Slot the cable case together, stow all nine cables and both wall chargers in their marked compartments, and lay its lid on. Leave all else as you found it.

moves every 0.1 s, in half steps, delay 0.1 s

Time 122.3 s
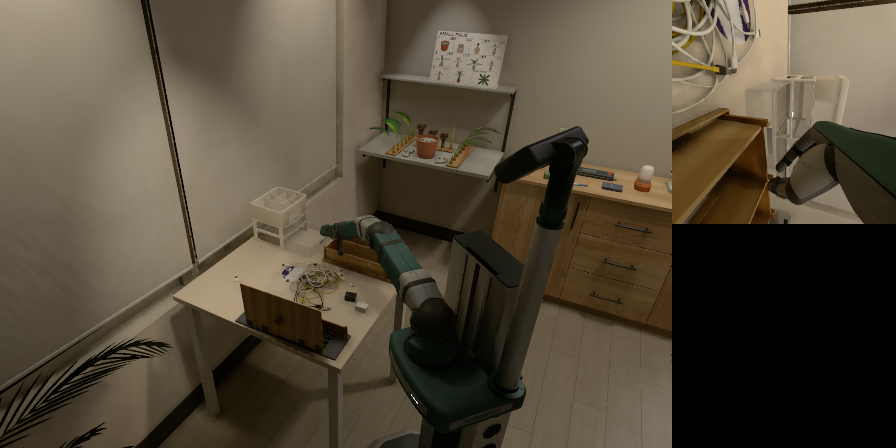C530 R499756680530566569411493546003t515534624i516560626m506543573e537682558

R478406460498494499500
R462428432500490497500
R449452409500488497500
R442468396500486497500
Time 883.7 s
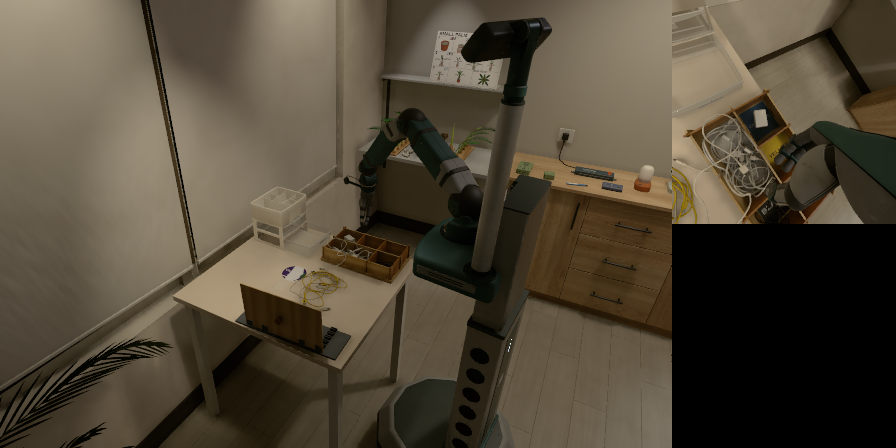C530 R530734671489578438518563576026t515526624i524567625m506567625e565613626

R512492507518400508500
R511492504519406504500
R508496502512438503500
hold
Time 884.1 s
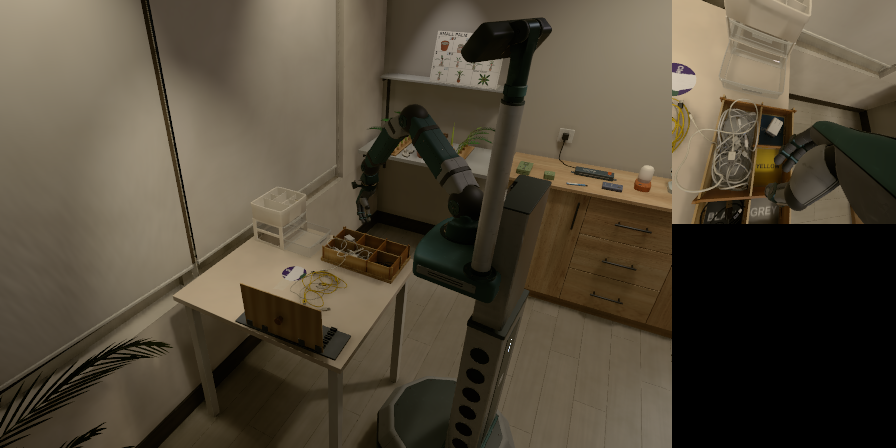C530 R534733673523585453461552576026t515526624i524567625m506567625e566609624

R500500500500496500500
R500500500500500500500
hold
hold
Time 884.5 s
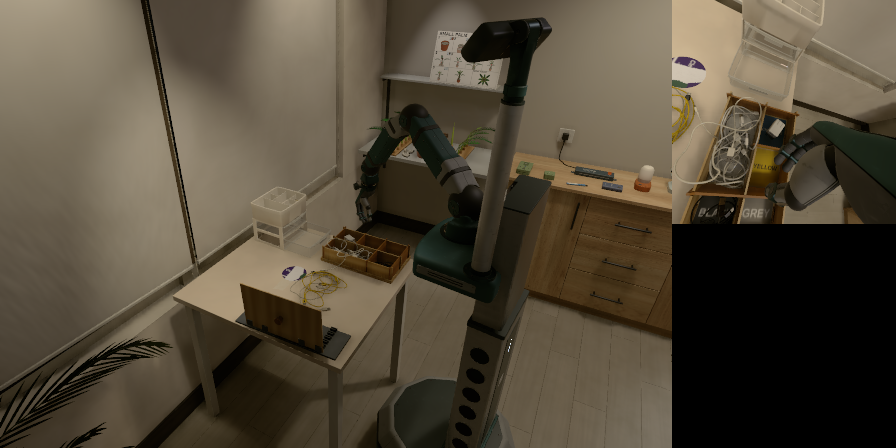C530 R534733673526586455457551574026t515526624i524567625m506567625e566609624

hold
hold
hold
hold
